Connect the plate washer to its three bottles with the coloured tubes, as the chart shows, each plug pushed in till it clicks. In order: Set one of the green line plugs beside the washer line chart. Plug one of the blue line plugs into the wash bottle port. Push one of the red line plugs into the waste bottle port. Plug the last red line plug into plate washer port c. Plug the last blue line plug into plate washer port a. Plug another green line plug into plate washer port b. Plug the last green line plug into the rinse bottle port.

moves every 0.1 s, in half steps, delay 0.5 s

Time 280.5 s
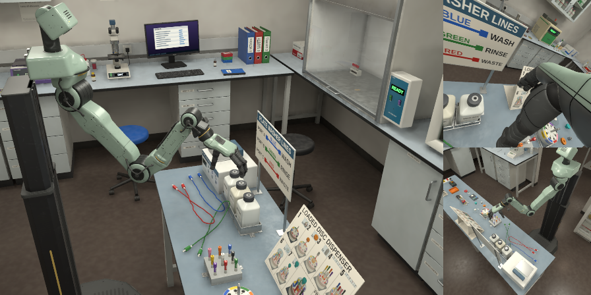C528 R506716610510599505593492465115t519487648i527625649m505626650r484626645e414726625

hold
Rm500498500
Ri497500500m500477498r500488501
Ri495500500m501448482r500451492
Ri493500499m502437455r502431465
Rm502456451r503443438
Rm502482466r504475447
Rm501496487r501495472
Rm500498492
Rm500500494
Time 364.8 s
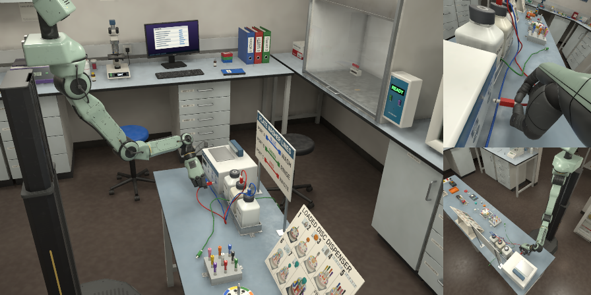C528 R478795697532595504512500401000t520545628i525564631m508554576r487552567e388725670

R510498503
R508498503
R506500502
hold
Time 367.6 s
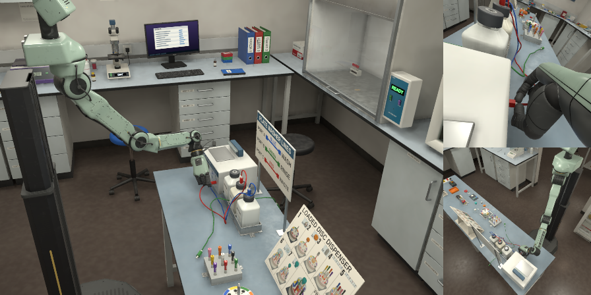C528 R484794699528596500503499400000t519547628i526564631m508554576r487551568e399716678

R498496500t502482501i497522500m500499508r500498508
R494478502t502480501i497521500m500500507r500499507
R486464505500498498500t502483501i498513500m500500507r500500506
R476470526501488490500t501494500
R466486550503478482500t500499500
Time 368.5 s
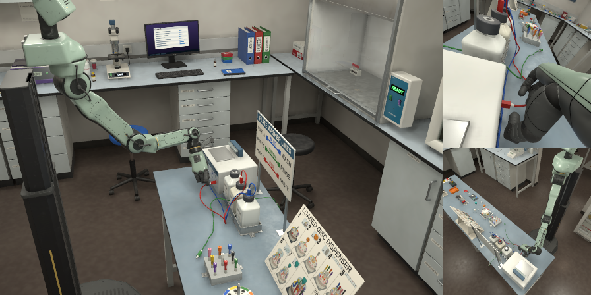C528 R482789700528596500504499400024t522526629i523586630m508552587r487549578e396718677

R495532538505486492500
R509532517502494496500
R510520507
hold
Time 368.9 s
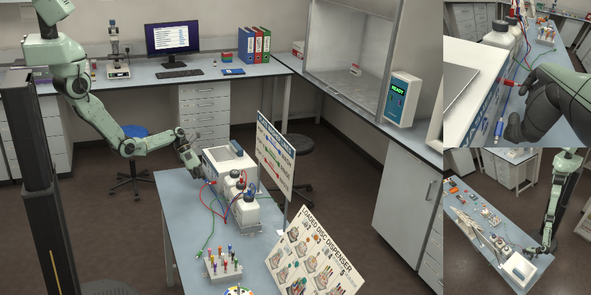C528 R475790717543590511526500403025t522525629i523587630m508552590r487549580e384724676

hold
hold
R516512507
R531524516
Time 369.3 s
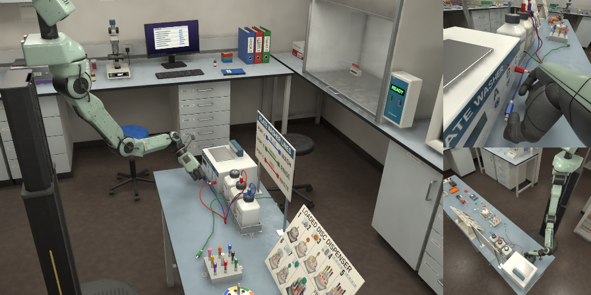C528 R474796724547587517534500406025t522526629i523587630m508552590r487549580e382724678

R531526516
R521524510
R512520503
R504514500
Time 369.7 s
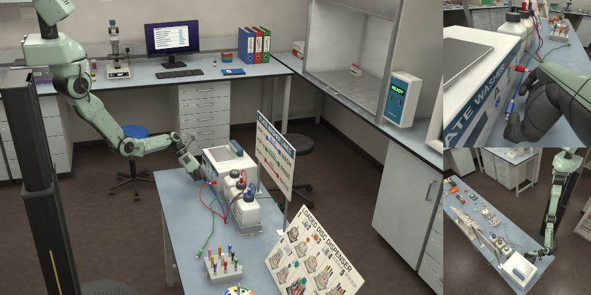C528 R475797724547587517534500406025t522526629i523587630m508552590r487549580e382724678

R500510500
R500508502
R498506500i500499500
R494504498
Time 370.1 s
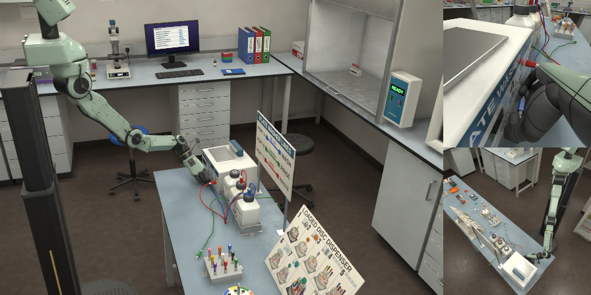C528 R481802727547587517534500406025t522526629i523587630m508552590r487549580e390717686

R486502497
R480498497i499500501
R472498496
R464500497
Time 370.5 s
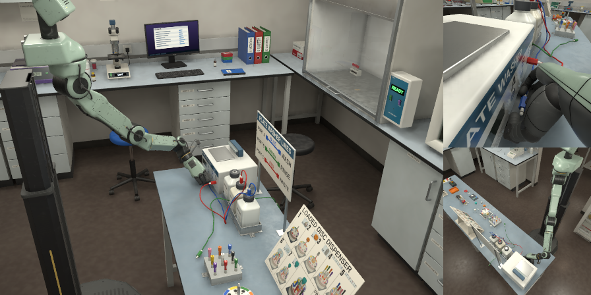C528 R481805727547587517534500406025t522526629i523587630m508552590r487549580e392714689

R458502499
R454500499i500500499
R452500499
R454500499
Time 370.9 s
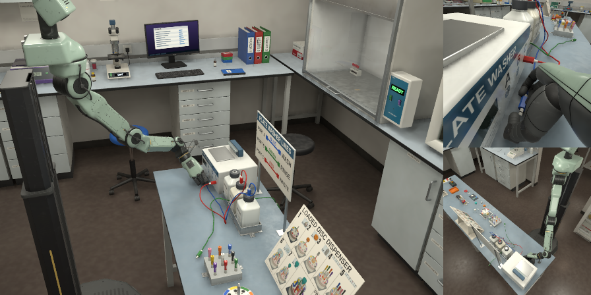C528 R478805727547587517534500406025t522526629i522587631m508552590r487549580e390717686

R462502497
R470502500
R484500501
hold
